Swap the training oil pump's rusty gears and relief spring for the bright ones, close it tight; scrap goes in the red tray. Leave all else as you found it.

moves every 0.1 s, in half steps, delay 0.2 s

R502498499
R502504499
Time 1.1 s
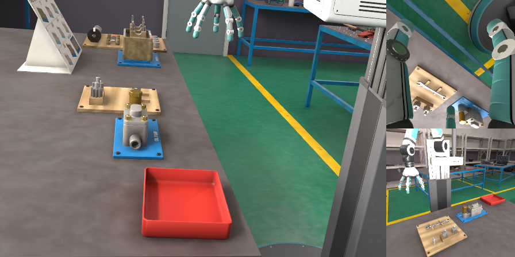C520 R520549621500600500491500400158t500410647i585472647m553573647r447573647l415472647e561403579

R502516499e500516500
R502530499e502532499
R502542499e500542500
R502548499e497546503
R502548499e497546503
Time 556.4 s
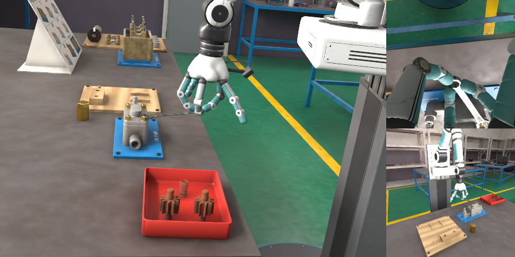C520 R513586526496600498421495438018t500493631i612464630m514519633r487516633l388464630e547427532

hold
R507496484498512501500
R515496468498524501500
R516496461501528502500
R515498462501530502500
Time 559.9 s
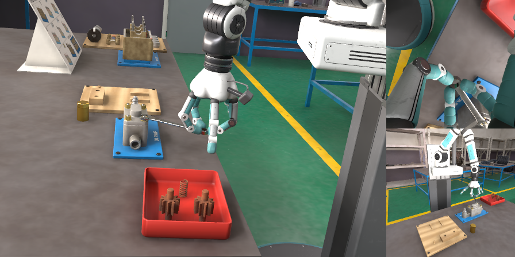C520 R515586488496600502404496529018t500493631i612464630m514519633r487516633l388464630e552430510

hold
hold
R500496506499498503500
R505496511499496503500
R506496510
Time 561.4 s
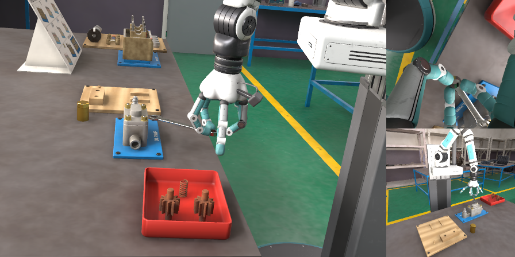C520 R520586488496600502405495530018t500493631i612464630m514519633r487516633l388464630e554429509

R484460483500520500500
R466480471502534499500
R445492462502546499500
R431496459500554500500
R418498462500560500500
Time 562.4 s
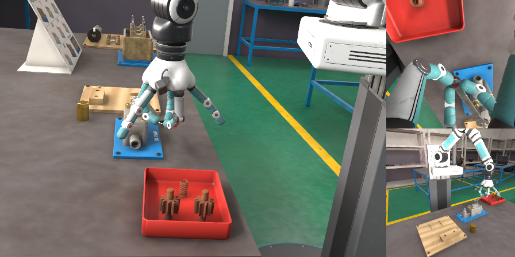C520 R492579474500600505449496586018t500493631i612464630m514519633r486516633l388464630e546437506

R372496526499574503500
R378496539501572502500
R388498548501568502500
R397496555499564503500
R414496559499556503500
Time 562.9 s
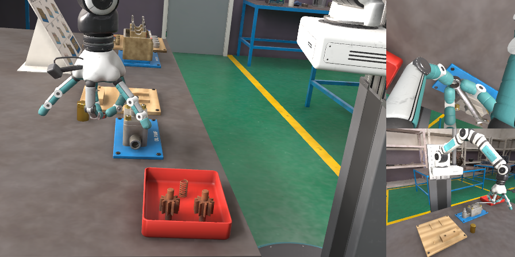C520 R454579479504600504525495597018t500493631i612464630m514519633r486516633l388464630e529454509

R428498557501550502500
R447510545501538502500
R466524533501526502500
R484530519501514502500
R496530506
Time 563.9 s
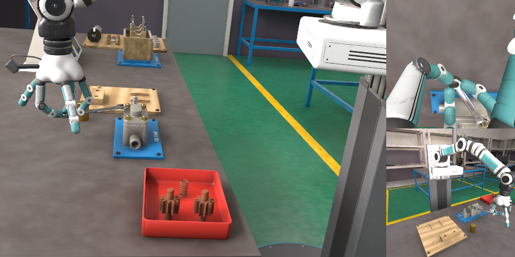C520 R432586495504600502568496573018t500493631i612464630m514519633r486516633l388464630e517475518

R528496469503474501500
R538496467501468502500
R540498477500470500500
R525496488500482500500
hold
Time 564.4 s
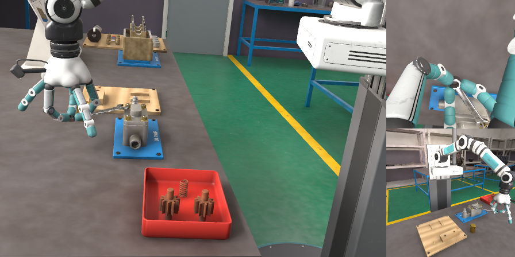C520 R438586489503600503553496585018t500493631i612464630m514519633r486516633l388464630e519471515

hold
R503498503
hold
hold
R502498506499500498500
R502498510
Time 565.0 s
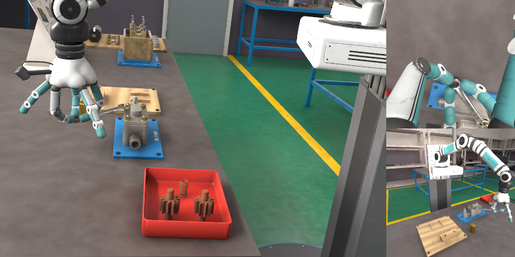C520 R440586488503600503549496587018t500493631i612464630m513519633r486516633l388464630e520469514

R505498513499500498500
R507496512
R506496508
hold
hold
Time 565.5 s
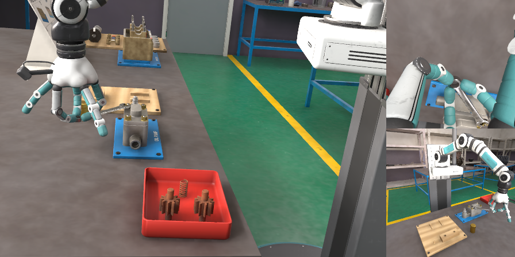C520 R441586490504600503549495587018t500493631i612464630m513519633r486516633l388464630e520468515

R503498507
R505498511
R507496512
R507496512
hold
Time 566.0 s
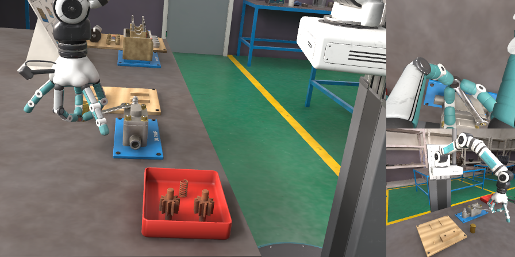C520 R441586491504600503549495587018t500493631i612464630m513519633r486516633l388464630e520468516

hold
hold
R491498515500514500500
R478496526500526500500
R472496533500530500500
R475498534500530500500
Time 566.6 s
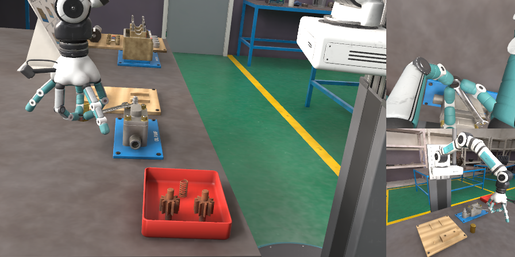C520 R441586493504600502552496585018t500493631i612464630m514519633r486516633l388464630e520467517

R478498535502530499500
R478498537502530499500
R481498538500530500500
R484498539500532500500
R486498540500532500500
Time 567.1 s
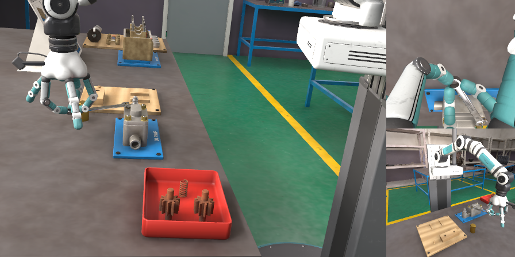C520 R433586501505600502574495568018t500493631i612464630m513519633r486516633l388464630e516473521

R489498537500528500500
R495498526499518498500
hold
hold
R505498502
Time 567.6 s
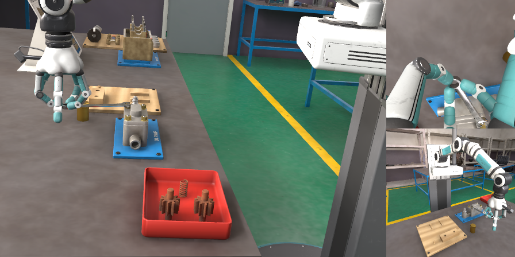C520 R428586510505600500588496547018t500493631i612464630m513519633r486516633l388464630e515476526

hold
R504498505
R503498512502506499500
R501498517502512499500
R502498514
hold
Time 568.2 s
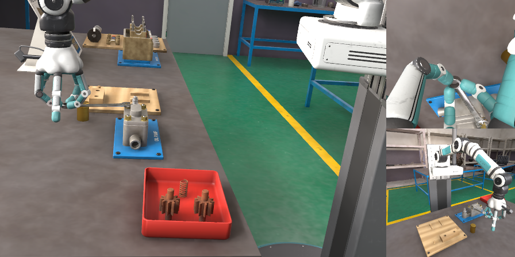C520 R428586511505600500590496544018t500493631i612464630m513519633r486516633l388464630e514476526

R505498502
hold
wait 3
R506498500500502500500
R507498495
R504498494
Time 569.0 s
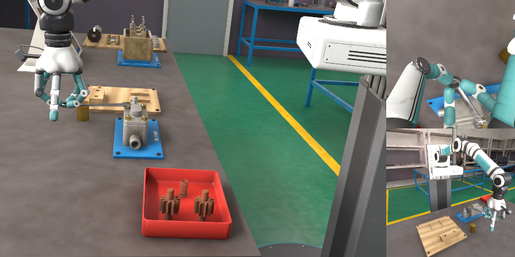C520 R427586512505600500591495542018t500493631i612464630m513519633r486516633l388464630e514477527

R500498496
R491498493500502500500
R485496489
R483496490
R485498489
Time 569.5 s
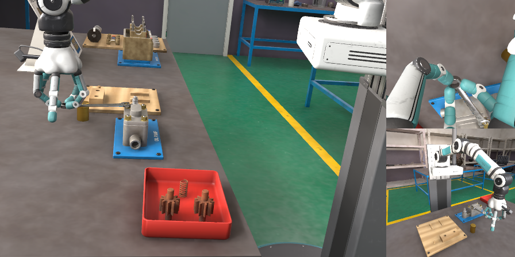C520 R427586511505600500591496541018t500493631i612464630m514519633r487516633l388464630e514478526

R493498494
hold
R501494502
hold
hold
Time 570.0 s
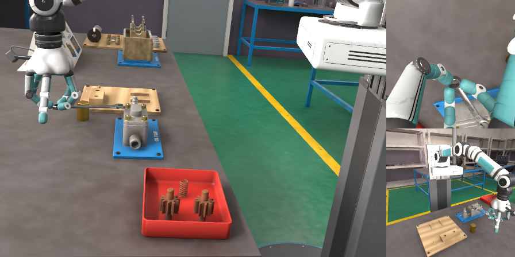C520 R423586508505600500591495541018t500493631i612464630m514519633r486516633l388464630e513484525

R504474500499498498500
R507454495499494498500
R510458483500484500500
R517478467500474500500
R524490458500466500500
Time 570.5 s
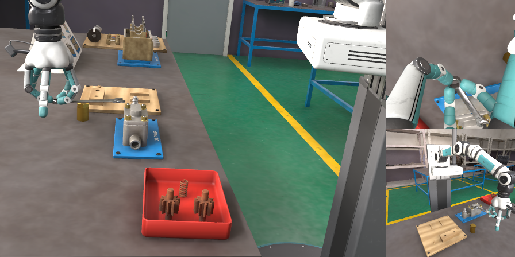C520 R423581508505600500590495543018t500493631i612464630m514519633r486516633l388464630e514481525

R529496456500460500500
R536496455500456500500
R542496455500454500500
R550496453500450500500
R558496457500446500500
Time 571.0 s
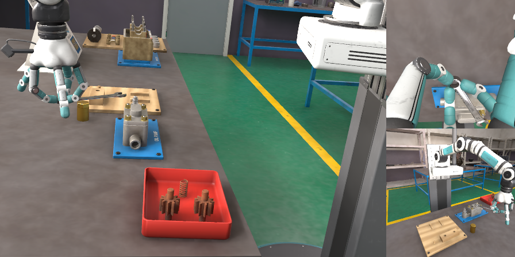C520 R429579496505600502571495570018t500493631i612464630m514519633r486516633l388464630e517474519

R567496462500444500500
R572496466500442500500
R580498474499440498500
R586498482499436498500
R593496494500434500500
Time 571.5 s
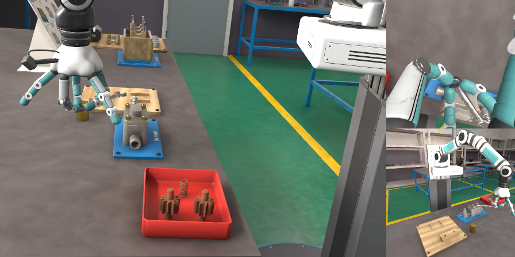C520 R445579485502600504527495596018t500493631i612464630m514519633r486516633l388464630e524460513

R595496504500432500500
R596496517499430498500
R595498530499430498500
R592498544500428500500
R588498557500426500500
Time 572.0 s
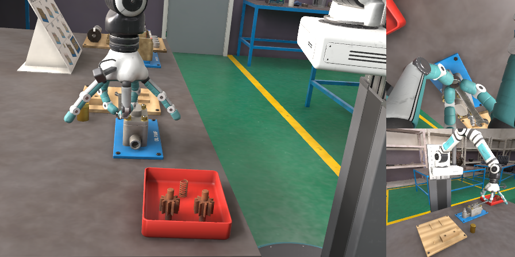C520 R470579484500600504465496593018t500493631i612464630m514519633r486516633l388464630e536444512

R581498571502424499500
R572498581502424499500
R558498589500426500500
R545498594500426500500
R531498596502428499500
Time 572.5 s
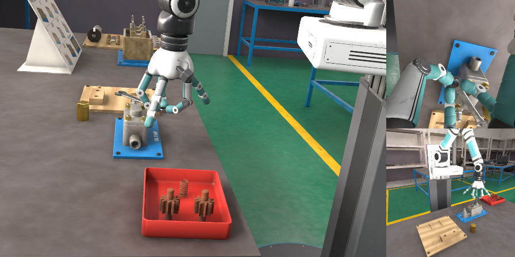C520 R493579500497600503412495548018t500493631i612464630m513519633r486516633l388464630e546431519

R519498594502432499500
R509498589502436499500
R496498590500436500500
R485496590500434500500
R476498588502434499500
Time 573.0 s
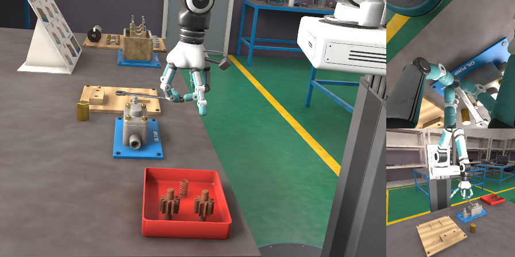C520 R500579525496600500401496484018t500493631i612464630m513519633r486516633l388464630e549426533

R466498585503434501500
R452498583501430502500
R439498579501428502500
R429498570501428502500
R423498560500428500500
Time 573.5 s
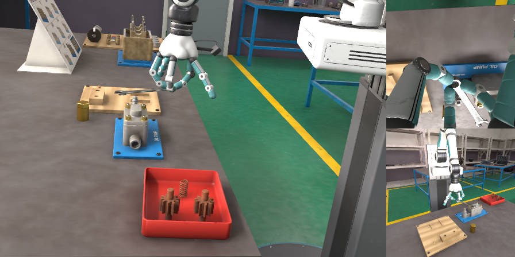C520 R492579548497600497429496429018t500493631i612464630m513519633r486516633l388464630e545428546

R418498547500430500500
R415498535501432502500
R416498522501434502500
R417496513501436502500
R420496500499438503500
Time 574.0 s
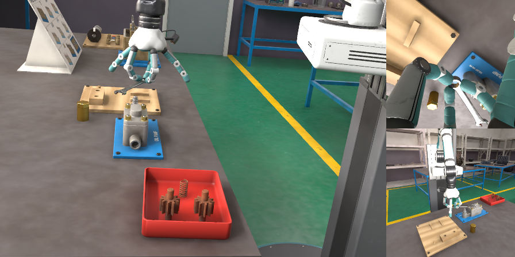C520 R472579562499600496482495402018t500493631i612464630m513519633r486516633l388464630e535438553

R423498491498442501500
R429498484500446500500
R435498479501448502500
R442498474499450503500
R449498471498454501500
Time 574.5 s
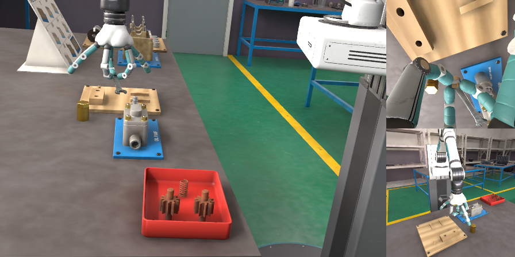C520 R448579563502600496544495411018t500493631i612464630m513519633r486516633l388464630e525452553

R455498469498458501500
R461498468499462503500
R472508475501470502500
R480520478500478500500
R490530487498488501500
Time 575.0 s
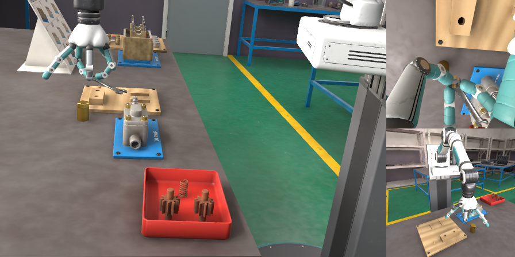C520 R433579555503600496578495437018t500493631i612464630m513519633r486516633l388464630e518463549

R497532497498496501500
R501520502
R503506503
hold
hold
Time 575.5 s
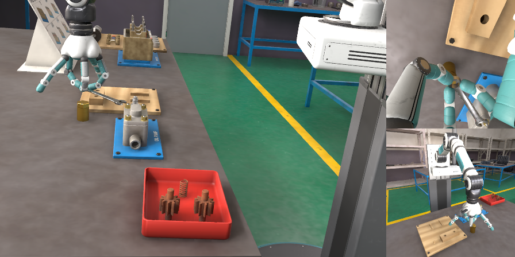C520 R430586551504600496584495446018t500493631i612464630m513519633r486516633l388464630e515470547

R505498502
R508498503498502501500
R510496504
R510496504500502500500
R512498502500502500500
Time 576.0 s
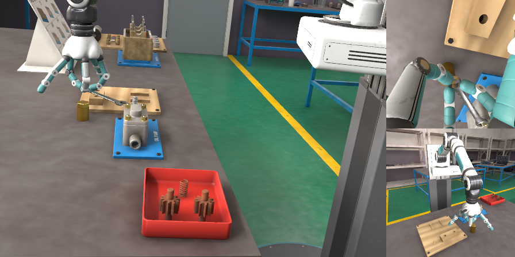C520 R431586552503600496584495446018t500493631i612464630m513519633r486516633l388464630e516469548

R512498497
R510498498
hold
hold
hold
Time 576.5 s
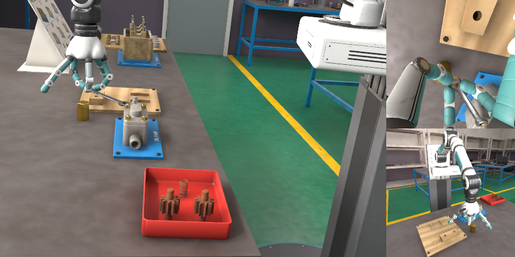C520 R433586552503600496583496445018t500493631i612464630m513519633r486516633l388464630e517467548

R506496500
R511496495
R513498495
R514498497
hold
hold
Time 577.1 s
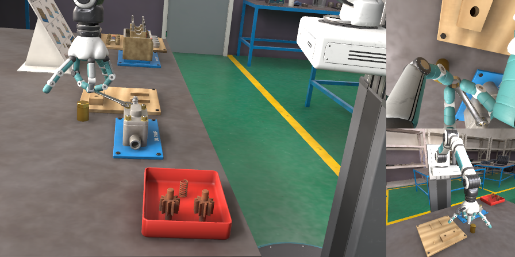C520 R435586551503600496583496445018t500493631i612464630m513519633r486516633l388464630e517465547

hold
hold
R517498510500512500500
R529498523500524500500
R535498527497530499500
R537498526497530499500
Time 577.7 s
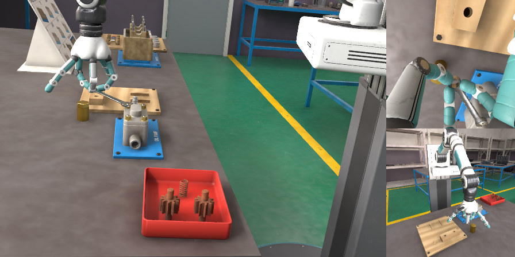C520 R437586553502600496580496440018t500493631i612464630m513519633r486515633l388464630e518463548

R540498523499530498500
R539498521499532498500
R540498518499532498500
R541498516500530500500
R543498515500530500500
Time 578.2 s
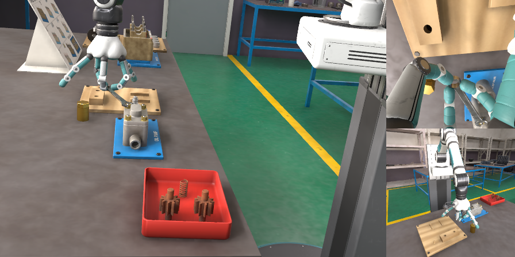C520 R446586559501600495559495420018t500493631i612464630m513519633r486515633l388464630e522457551

R541498511499528498500
R526498505499518498500
R511498500
hold
hold
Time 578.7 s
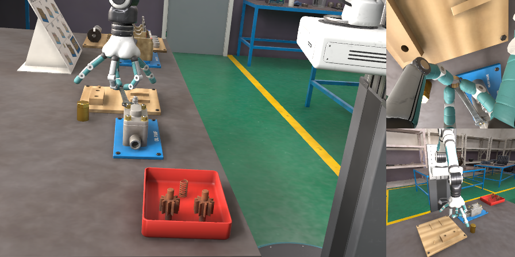C520 R454586563500600495541496409018t500493631i612464630m513519633r486515633l388464630e525451554

R518498501498512501500
R532498504498520501500
R525498503499516498500
R510498498499506498500
hold
hold
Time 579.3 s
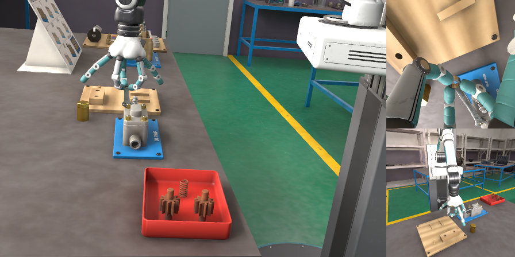C520 R458586564499600495531496405018t500493631i612464630m513519633r486515633l388464630e527449554

R498498496
R494498496
R493498499
R495498504
R496498510
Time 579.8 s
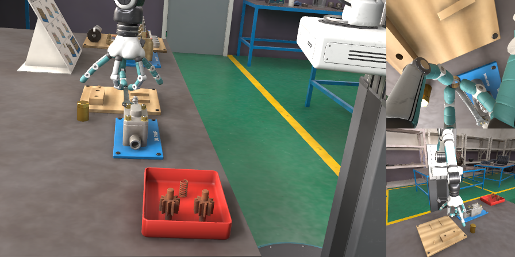C520 R457586563500600495531496405018t500493631i612464630m514519633r487516633l388464630e527449554

R492498518
R490498523
R491498521
R496498512
hold
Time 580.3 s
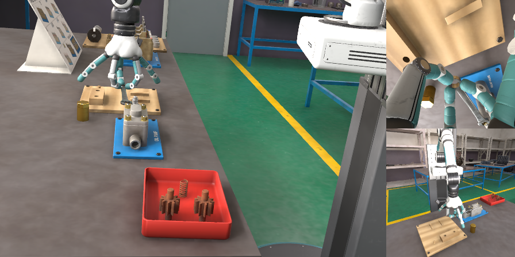C520 R455586567500600495531495405018t500493631i612464630m514519633r487516633l388464630e526451556

hold
hold
R504474500500502500500
R509452501500506500500
R524458501500516500500
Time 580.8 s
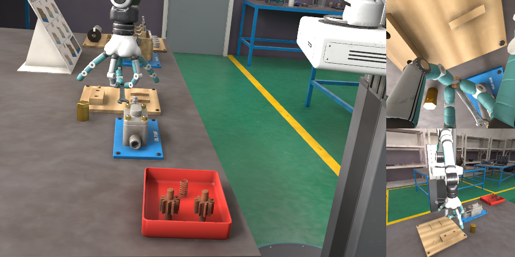C520 R454586568500600495531495405018t500493631i612464630m513519633r486516633l388464630e525452557

R542478502500528500500
R552492500498538501500
R559496497498542501500
R567498490499546498500
R572498481499552498500
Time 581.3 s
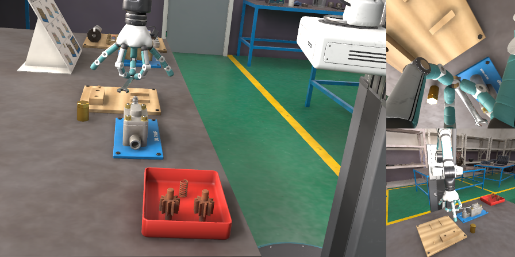C520 R464579568498600495507495400018t500493631i612464630m513519633r486516633l388464630e532442556

R574498470500556500500
R575498463500558500500
R573498453499562498500
R572498443497564499500
R566498430498568501500
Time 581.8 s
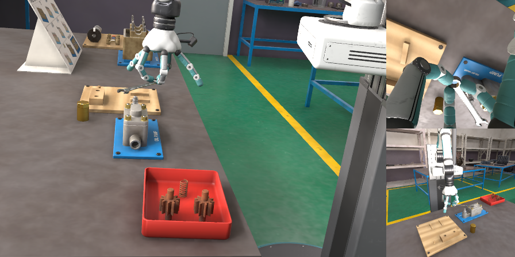C520 R483579561496600497457496410018t500493631i612464630m513519633r486516633l388464630e541433553

R561498421500570500500
R548498416499566498500
R537498416497564499500
R526498416498564501500
R515498416500562500500
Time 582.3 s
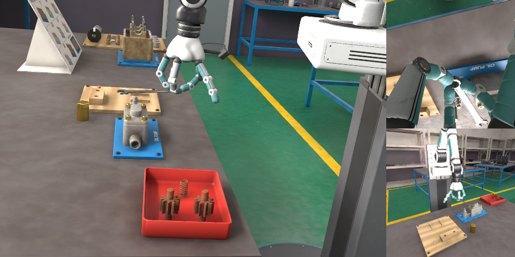C520 R498579540495600500412496452018t500493631i612464630m513519633r486516633l388464630e548426542

R506498413498562501500
R495498409498566501500
R485498407497568499500
R470498406498572501500
R458498407498576501500
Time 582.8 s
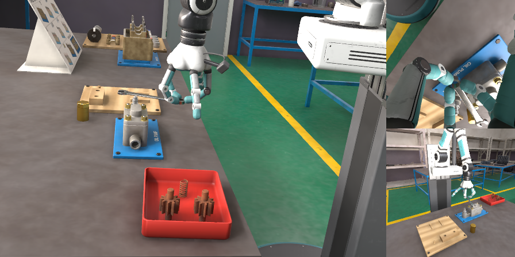C520 R500579515496600503401495511018t500493631i612464630m513519633r486516633l388464630e550426528

R442498411498576501500
R431498420498576501500
R423498434498576501500
R417496445500574500500
R412496460500572500500
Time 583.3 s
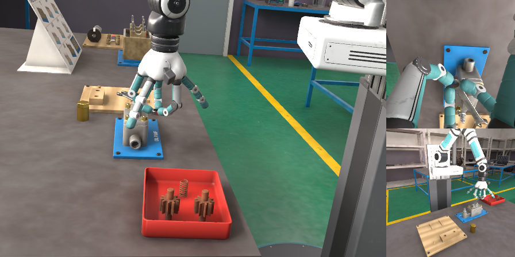C520 R485579491499600505432496573018t500493631i612464630m513519633r486516633l388464630e543434516

R411498472499570503500
R412498486499568503500
R417496497501564502500
R421496509501560502500
R426498515501558502500
